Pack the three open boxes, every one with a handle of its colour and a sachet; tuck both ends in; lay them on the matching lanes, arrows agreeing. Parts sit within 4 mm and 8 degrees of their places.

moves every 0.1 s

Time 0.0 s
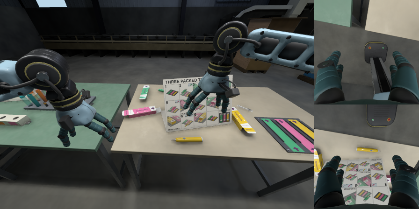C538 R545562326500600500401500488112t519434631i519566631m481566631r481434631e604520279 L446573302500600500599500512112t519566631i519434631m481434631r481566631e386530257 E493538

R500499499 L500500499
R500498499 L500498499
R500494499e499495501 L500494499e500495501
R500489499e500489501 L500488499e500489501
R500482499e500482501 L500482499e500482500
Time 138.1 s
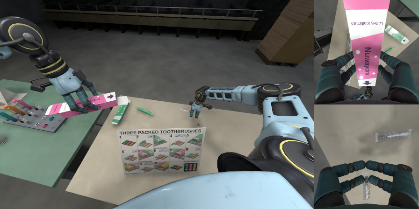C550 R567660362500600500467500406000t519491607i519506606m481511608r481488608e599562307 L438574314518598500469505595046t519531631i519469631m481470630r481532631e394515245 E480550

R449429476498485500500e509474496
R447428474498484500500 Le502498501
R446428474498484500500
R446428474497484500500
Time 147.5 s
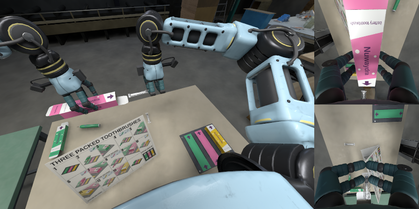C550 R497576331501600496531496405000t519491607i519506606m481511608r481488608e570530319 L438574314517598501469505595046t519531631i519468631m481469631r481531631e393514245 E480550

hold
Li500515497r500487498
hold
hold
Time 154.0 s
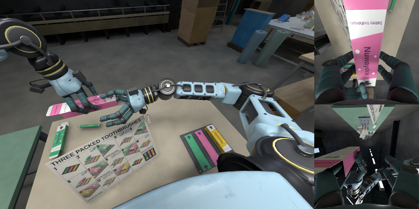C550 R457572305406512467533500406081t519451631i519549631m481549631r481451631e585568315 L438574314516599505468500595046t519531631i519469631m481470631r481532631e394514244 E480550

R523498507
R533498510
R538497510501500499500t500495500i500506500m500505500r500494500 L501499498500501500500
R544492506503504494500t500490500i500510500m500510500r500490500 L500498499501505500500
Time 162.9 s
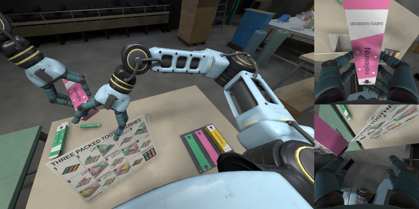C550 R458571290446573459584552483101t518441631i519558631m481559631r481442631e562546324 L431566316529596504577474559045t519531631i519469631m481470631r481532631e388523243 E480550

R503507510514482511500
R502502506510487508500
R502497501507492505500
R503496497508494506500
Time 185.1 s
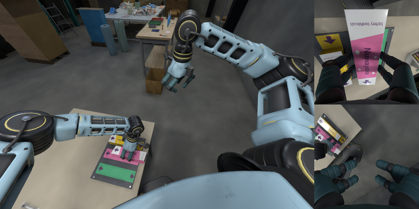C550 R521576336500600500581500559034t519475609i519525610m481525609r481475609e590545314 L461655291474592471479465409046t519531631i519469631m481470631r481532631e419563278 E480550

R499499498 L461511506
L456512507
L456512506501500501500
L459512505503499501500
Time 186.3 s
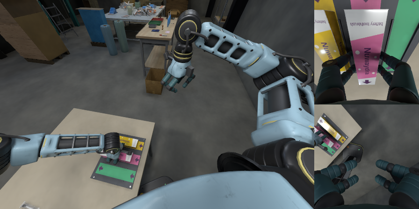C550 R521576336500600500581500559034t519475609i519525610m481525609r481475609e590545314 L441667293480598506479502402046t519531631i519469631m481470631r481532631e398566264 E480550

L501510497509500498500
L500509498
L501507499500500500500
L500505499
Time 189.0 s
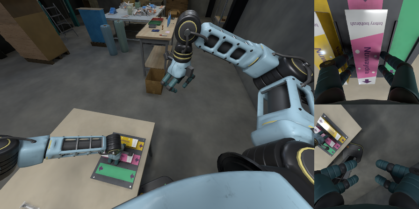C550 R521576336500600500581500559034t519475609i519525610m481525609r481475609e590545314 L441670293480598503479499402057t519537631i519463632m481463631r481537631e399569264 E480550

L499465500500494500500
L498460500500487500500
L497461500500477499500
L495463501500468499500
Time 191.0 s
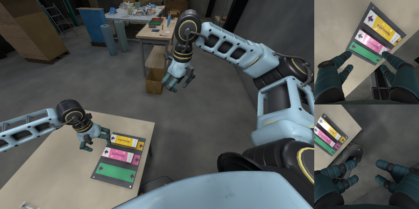C550 R521576336500600500581500559034t519475609i519525610m481525609r481475609e590545314 L432625296506599489590500544067t519541631i519458632m481459631r481542631e382553244 E480550

L493473500501450501500e494489485
L493473500501449501500e495489486
L493473500501449502500
L493473500501449502500
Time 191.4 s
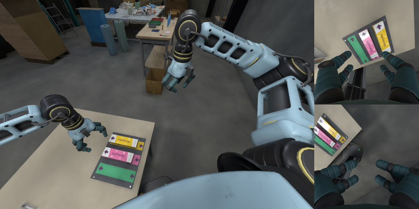C550 R521576336500600500581500559034t519475609i519525610m481525609r481475609e590545314 L429616296508600495555500583067t519541631i519458632m481459631r481542631e379550239 E480550

L492473501501449502500
L493473501500449502500
L493473501500449502500
L493473500500449502500
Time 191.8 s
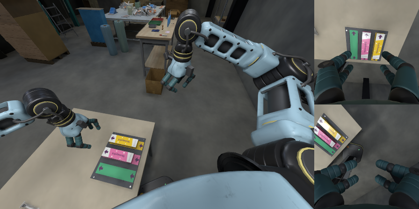C550 R521576336500600500581500559034t519475609i519525610m481525609r481475609e590545314 L427608297508600500504500600067t519541631i519458632m481459631r481542631e378547235 E480550

L493473500500449502500
L493473500499449502500e500487496
L493473501499449502500
L493473501499449502500
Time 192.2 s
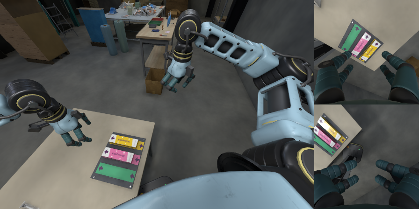C550 R521576336500600500581500559034t519475609i519525610m481525609r481475609e590545315 L425600297505600503453500588067t519541631i519458632m481459631r481542631e378544233 E480550

L493473501499449501500
L493473501498449501500
L493473501498449501500
L493473501498449501500
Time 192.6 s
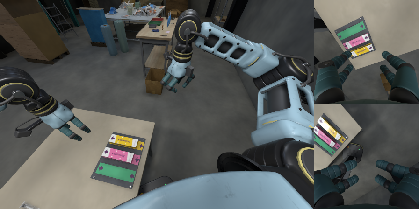C550 R521576336500600500581500559034t519475609i519525610m481525609r481475609e590545314 L422592298502600503414500551067t519541631i519458632m481459631r481542631e378541233 E480550

L494473501498449501500
L494473501498449501500e503487503
L494473501498449500500e504485503
L493473501498450500500
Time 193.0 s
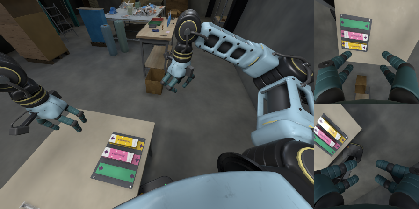C550 R521576336500600500581500559034t519475609i519525610m481525609r481475609e590545314 L420584299500600502400500500067t519541631i519458632m481459631r481542631e379538233 E480550

L493475500498453500500
L494478500498458500500
L495483500499467500500
L497487500499476500500
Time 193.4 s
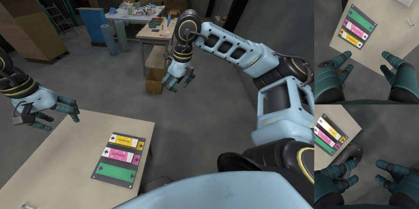C550 R521576336500600500581500559034t519475609i519525610m481525609r481475609e590545314 L418577299500600500409500458067t519541631i519458632m481459631r481542631e380534234 E480550

hold
L500495499500493500500
hold
hold
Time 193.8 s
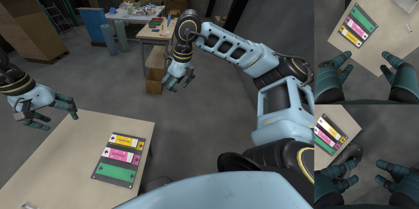C550 R521576336500600500581500559034t519475609i519525610m481525609r481475609e590545314 L418576299500600500413500450067t519541631i519458632m481459631r481542631e380534234 E480550

hold
hold
L500500499
hold
hold
L501500499
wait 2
B499502502
B496508509
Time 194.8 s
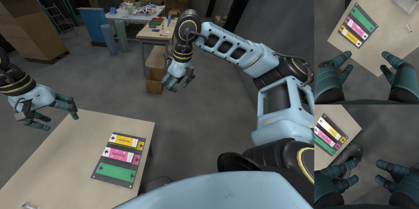C550 R521576336500600499581500559034t519475609i519525610m481525609r481475609e590545314 L418576299500600500413500450067t519541631i519458632m481459631r481542631e380534234 E480550

B492516519
B487525530
B483533540
B478541549
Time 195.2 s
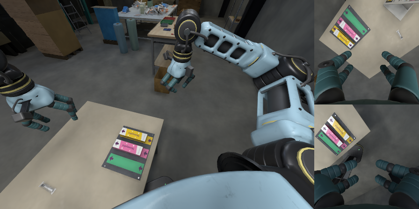C550 R521576336500600499581500559034t519475609i519525610m481525609r481475609e592545314 L417576298500600500413500450067t519541631i519458632m481459631r481542631e381534236 E480550

L497500496 B474548557
B471553564
B469557569
B466560574
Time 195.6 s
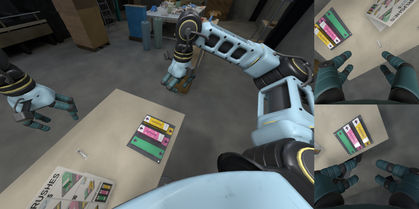C550 R521576336500600499581500559034t519475609i519525610m481525609r481475609e596545314 L418576299500600500413500450067t519541631i519458632m481459631r481542631e383534238 E480550

B464562576
B464563578
B464563577
B465562576
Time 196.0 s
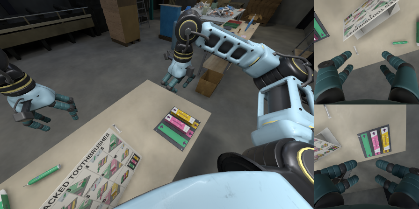C550 R522576336500600500581500559034t519475609i519525610m481525609r481475609e597545314 L418576299500600500413500450067t519541631i519458632m481459631r481542631e384534239 E480550

B467559572
B469555567
B472550561
B476544553
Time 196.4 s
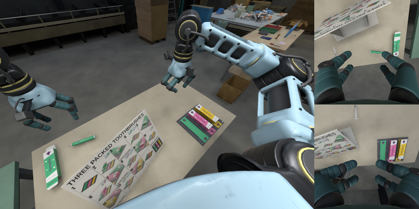C550 R522576337500600500581500559034t519475609i519525610m481525609r481475609e596545315 L419576299500600500413500450067t519541631i519458632m481459631r481542631e384534239 E480550

B480537545
B485530536
B489522526
B494513515
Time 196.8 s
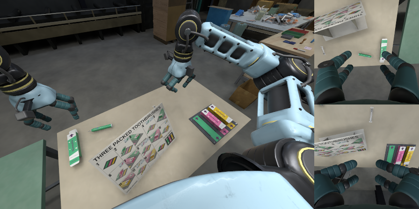C550 R522576337501600500581500559034t519475609i519525610m481525609r481475609e593546316 L419576300500600500413500450067t519541631i519458632m481459631r481542631e382534237 E480550

hold
hold
hold
hold
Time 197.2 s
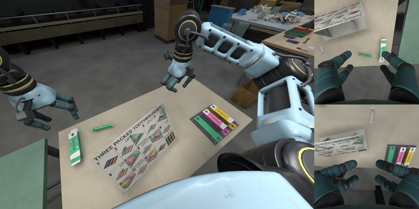C550 R521576336500600499581500559034t519475609i519525610m481525609r481475609e590545314 L418576299500600500413500450067t519541631i519458632m481459631r481542631e380534233 E480550

hold
hold
hold
hold
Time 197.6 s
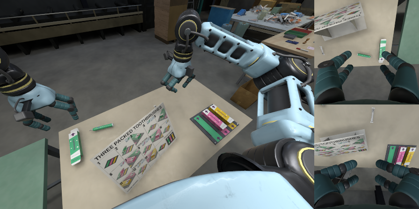C550 R521576336500600500581500559034t519475609i519525610m481525609r481475609e591545315 L418576299500600500413500450067t519541631i519458632m481459631r481542631e381534234 E480550

hold
L487521503501500501500
L472543505503499501500
L458562507504499502500
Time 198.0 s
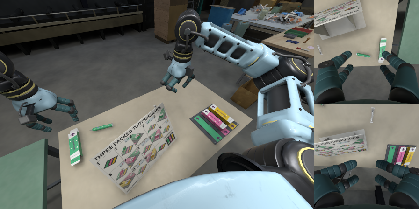C550 R521576336500600500581500559034t519475609i519525610m481525609r481475609e590545314 L413583300500600501414500450067t519541631i519458632m481459631r481542631e379536232 E480550

L452570507504499502500
L450573508504499503500
L451574508505499503500
L451574509505499504500e497522495
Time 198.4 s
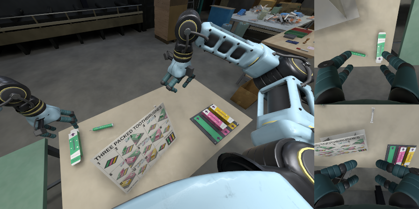C550 R521576336500600500581500559034t519475609i519525610m481525609r481475609e591545314 L399605304498600505414501449067t519541631i519458632m481459631r481542631e377544229 E480550

L451574508505499504500e498519497
L450574508505499504500
L450574508505498504500
L450574508505498504500
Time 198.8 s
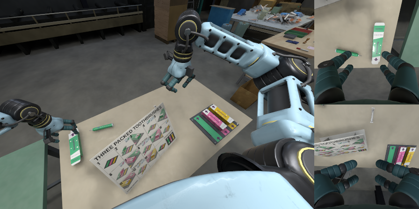C550 R521576336500600500581500559034t519475609i519525610m481525609r481475609e591545314 L384627307495600508415500447067t519541631i519458632m481459631r481542631e377550229 E480550

L451573509505499504500
L454569508505499503500
L459561507505499503500
L468547505
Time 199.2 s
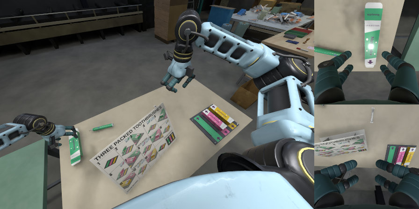C550 R521576336500600500581500559034t519475609i519525610m481525609r481475609e591545314 L370648310493599512416500446067t519541631i519458632m481459631r481542631e378558234 E480550

L477534503
L487519501503500502500
L493509500502500502500
L498503500
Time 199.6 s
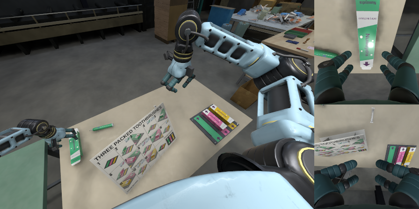C550 R521576336500600500581500559034t519475609i519525610m481525609r481475609e591545314 L366655310491599514416500446067t519541631i519458632m481459631r481542631e380562236 E480550

hold
hold
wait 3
L502498499
hold
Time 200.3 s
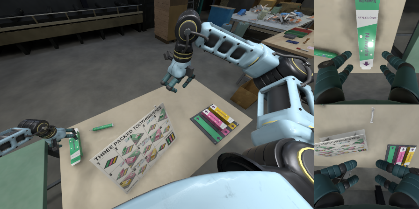C550 R521576336500600500581500559034t519475609i519525610m481525609r481475609e591545314 L366655311490598515416500446067t519541631i519458632m481459631r481542631e380562236 E480550

hold
hold
L502514497
L503529495
L503539494e508517514
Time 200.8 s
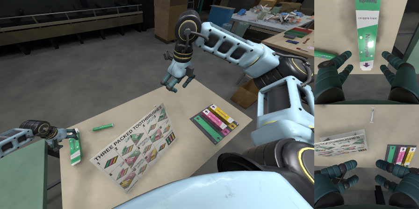C550 R521576336500600500581500559034t519475609i519525610m481525609r481475609e591545314 L366658310491598515416500446067t519541631i519458632m481459631r481542631e380563237 E480550

L502540495
L502535497
L501528498
L501519498
